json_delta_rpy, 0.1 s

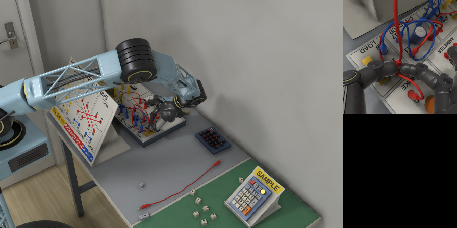R 663 -49 62, -40 55 -73, 71 69 14, 3, tips 0 -16 160, 30 94 176, 0 10 161, -30 94 176. Base. Camera -204 -1207 1358, 49 58 -65, 76 -64 1

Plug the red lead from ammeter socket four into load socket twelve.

{"arm": {"position": {"x": 0.0, "y": -0.4, "z": -0.6}, "rotation": {"roll": -2.1, "pitch": -3.1, "yaw": -0.4}, "grip": 0.00}}
